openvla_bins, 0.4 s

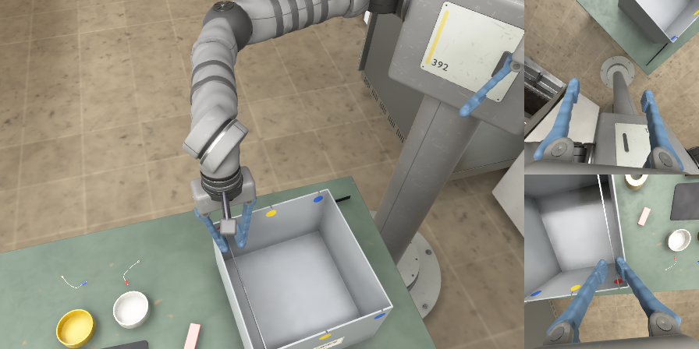R -58 123 813, 4 70 71, -95 26 -20, 16. L 385 -70 673, -1 60 80, -75 -54 39, 124. Camera 894, 1 -60 -80

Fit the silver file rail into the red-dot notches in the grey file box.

128 121 120 128 128 128 10 128 128 128 128 128 128 255
